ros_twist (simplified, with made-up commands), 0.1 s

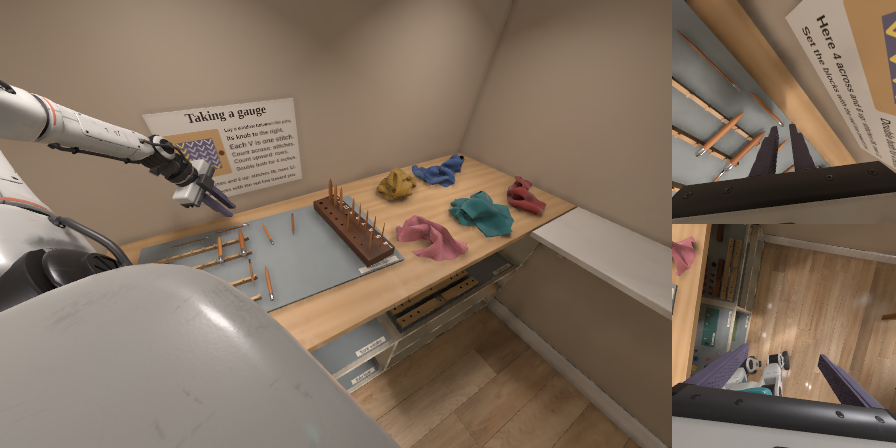R 274 -280 331, 15 4 -99, -29 -95 -8, 128. L 326 707 96, 42 4 -91, 74 56 37, 21. Base. Head 42 41. Camera 132 57 544, 56 51 -66, 67 -74 0

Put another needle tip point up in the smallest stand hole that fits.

right_twist: {linear: {x: 0.000, y: 0.000, z: 0.000}, angular: {x: 0.00, y: 0.00, z: 0.00}}
right_gripper: {position: 0.128}
left_twist: {linear: {x: -0.055, y: 0.033, z: -0.029}, angular: {x: -0.46, y: 0.14, z: 0.55}}
left_gripper: {position: 0.021}
cmd_vel: {linear: {x: 0.000, y: 0.000}, angular: {z: 0.00}}
head: {pan: 0.00, tilt: 0.00}
